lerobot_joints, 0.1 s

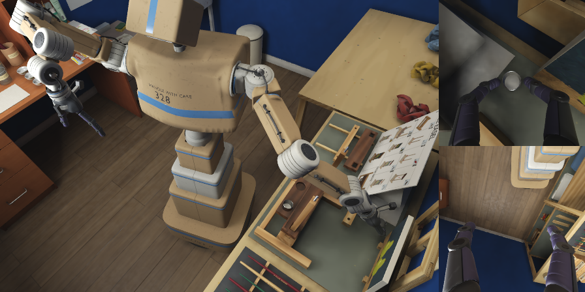R joints 147 27 -113 105 -84 48 70, 338 -232 402, 0 0 -100, 0 100 0, 126, tips 0 -74 146, 0 74 147. L joints 81 33 128 67 21 8 5, 181 796 42, -23 54 -81, 92 39 0, 41, tips 0 29 146, 0 -28 147. Torso joints 506. Base. Camera 773 457 1100, -56 -26 -79, -34 94 -6
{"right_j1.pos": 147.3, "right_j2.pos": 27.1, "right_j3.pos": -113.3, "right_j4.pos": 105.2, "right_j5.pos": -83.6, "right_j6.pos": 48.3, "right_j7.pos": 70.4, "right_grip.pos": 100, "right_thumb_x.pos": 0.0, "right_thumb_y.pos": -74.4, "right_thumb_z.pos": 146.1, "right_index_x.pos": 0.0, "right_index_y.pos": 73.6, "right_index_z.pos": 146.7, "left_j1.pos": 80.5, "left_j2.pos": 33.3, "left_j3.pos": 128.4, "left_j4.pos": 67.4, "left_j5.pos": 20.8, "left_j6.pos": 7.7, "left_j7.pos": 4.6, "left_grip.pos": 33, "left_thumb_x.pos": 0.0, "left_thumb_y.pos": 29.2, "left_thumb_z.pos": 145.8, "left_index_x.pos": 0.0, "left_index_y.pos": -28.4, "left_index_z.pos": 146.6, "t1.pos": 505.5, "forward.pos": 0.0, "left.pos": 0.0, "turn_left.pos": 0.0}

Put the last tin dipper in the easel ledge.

{"right_j1.pos": 147.3, "right_j2.pos": 27.1, "right_j3.pos": -113.3, "right_j4.pos": 105.2, "right_j5.pos": -83.6, "right_j6.pos": 48.3, "right_j7.pos": 70.4, "right_grip.pos": 100, "right_thumb_x.pos": 0.0, "right_thumb_y.pos": -74.4, "right_thumb_z.pos": 146.1, "right_index_x.pos": 0.0, "right_index_y.pos": 73.6, "right_index_z.pos": 146.8, "left_j1.pos": 80.0, "left_j2.pos": 33.6, "left_j3.pos": 128.6, "left_j4.pos": 66.7, "left_j5.pos": 20.9, "left_j6.pos": 7.6, "left_j7.pos": 4.4, "left_grip.pos": 13, "left_thumb_x.pos": 0.0, "left_thumb_y.pos": 19.9, "left_thumb_z.pos": 145.8, "left_index_x.pos": 0.0, "left_index_y.pos": -23.9, "left_index_z.pos": 146.6, "t1.pos": 505.6, "forward.pos": 0.0, "left.pos": 0.0, "turn_left.pos": 0.0}
